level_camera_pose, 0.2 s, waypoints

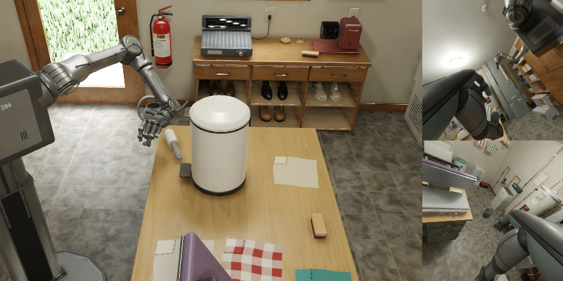R -692 766 476, 0 100 0, 69 0 -72, 114, tips 18 -13 147, 25 124 148, 5 125 149, -15 125 145, -33 123 122. L -280 1122 1455, -33 58 -74, 16 81 57, 26, tips 19 -25 128, 20 -86 129, 8 -52 88, -12 -48 79, -26 -47 71. Camera 2253, 0 60 80, 100 -1 0
R327691369500600500569500428114t500500500i500500500m500500500r500500500l500500500 L430781614467558426516581557026t500500500i500500500m500500500r500500500l500500500

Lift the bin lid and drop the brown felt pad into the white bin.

done
